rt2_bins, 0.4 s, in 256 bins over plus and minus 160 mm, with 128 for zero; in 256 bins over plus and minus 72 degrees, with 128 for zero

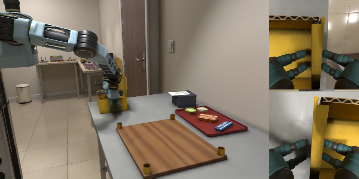R 483 -49 6, -7 0 -100, 3 100 0, 32, tips 19 -24 109, 19 24 109, -19 24 109, -19 -24 109. L 504 179 10, -7 1 -100, 10 99 0, 32, tips 19 24 109, 19 -24 109, -19 -24 109, -19 24 109. Base. Camera 236 -1130 401, 32 92 -24, 94 -34 -4

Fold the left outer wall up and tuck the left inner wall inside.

0 128 128 121 128 128 134 182 128 128 128 128 128 128 128 128 128 128 128 128 128 128 128 128 128 128 182 128 128 128 128 128 128 128 128 128 128 128 128 128 128 128
